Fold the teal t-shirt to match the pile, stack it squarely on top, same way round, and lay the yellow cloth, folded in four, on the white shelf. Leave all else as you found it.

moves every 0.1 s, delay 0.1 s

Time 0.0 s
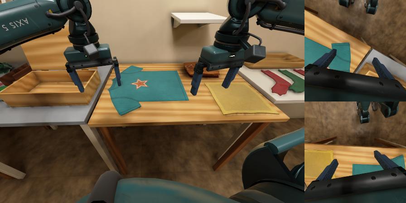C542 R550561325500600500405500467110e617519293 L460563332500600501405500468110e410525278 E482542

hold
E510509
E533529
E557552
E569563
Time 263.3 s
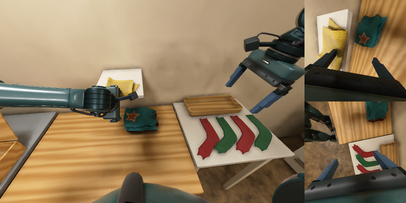C540 R572563322478597506484490598108e633533266 L467592347496570571504571430108e400534285 E492540

L501501499
hold
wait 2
L501499501499500500494
L501497502499500500484
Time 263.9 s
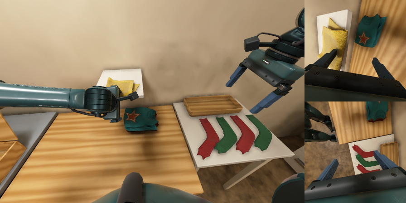C540 R572563322478597506484490598108e633533266 L467592347496571571504571430108e401534285 E492540

L500497502
L500498503499500500486
L500497504
L500497504499500500484
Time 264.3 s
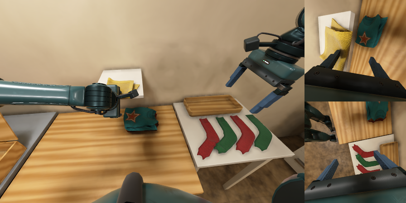C540 R572563322478597506484490598108e633533266 L467590348496570571504571430081e401533285 E492540

L500497505
L500497505499500500484
L500496506
L500497505499500500484
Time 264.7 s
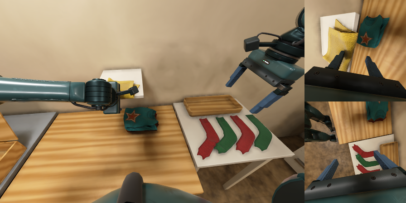C540 R572563322478597506484490598108e633533267 L467588350496570571504571430057e401532285 E492540

L500497505
L500497505499500500484
L500497506
L500498505499500500486
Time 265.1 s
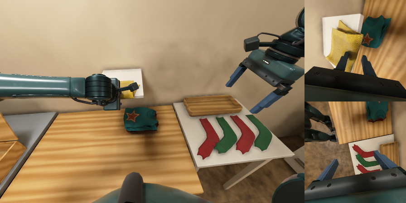C540 R572563322478597506484490598108e633533267 L467586352495570571504571430032e402531285 E492540

L500497505
L500498505499500499488
L499497506
L499498504
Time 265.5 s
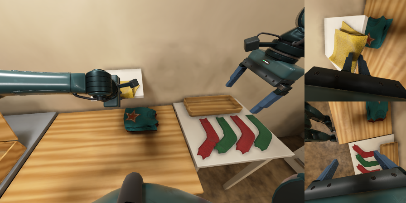C540 R572563322478597506484490598108e633533267 L467584354496571571504571429013e402531285 E492540

L500499503
hold
hold
L500500501500500500494
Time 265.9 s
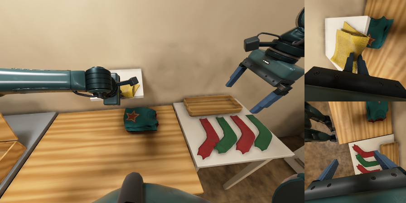C540 R572563322478597506484490598108e633533266 L466583355496571570504570429013e402531285 E492540

L500500501500500500494
L500500501500500500495
L500500501500500500495
L500501501500500500495
